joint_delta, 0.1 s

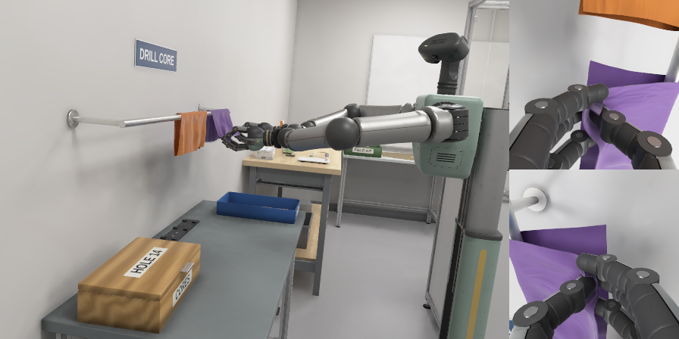R joints 88 35 -105 91 9 -48 -86, 828 -113 352, 99 13 -10, -10 -2 -99, 0, tips 0 -7 145, 23 -6 143, 0 9 150, -23 -3 144. L joints 82 32 -96 92 10 -59 -93, 816 97 350, 99 -2 -11, 11 1 99, 0, tips 0 4 145, 23 3 144, 0 -11 149, -23 6 144. Torso joints 784. Base. Camera 330 1702 534, 22 -96 -17, -97 -24 7

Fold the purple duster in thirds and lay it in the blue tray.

R501515577524326500570500t500513494i500500500m500484494r500499499 L459510631524310490548500t500487494i500499500m500514494r500501499 B500500500
